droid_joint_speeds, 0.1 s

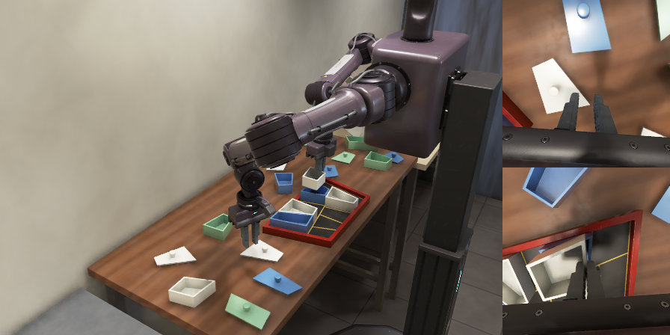R joints 81 33 -109 116 -72 -17 2, 344 -98 950, 0 0 -100, -19 -98 0, 3. L joints 82 76 -115 116 -61 -15 102, 340 337 929, -1 0 -100, 41 91 0, 20. Torso joints 870. Base. Camera -284 1244 1739, 50 -73 -46, -83 -56 -1

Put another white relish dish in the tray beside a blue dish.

[0.13, -0.97, -0.20, 0.06, 0.01, -0.01, 2.43, 1.00, 0.05, 0.19, 0.07, -0.43, -0.02, 0.23, 0.29, 0.82, -0.011, 0.000, 0.000, 0.00]
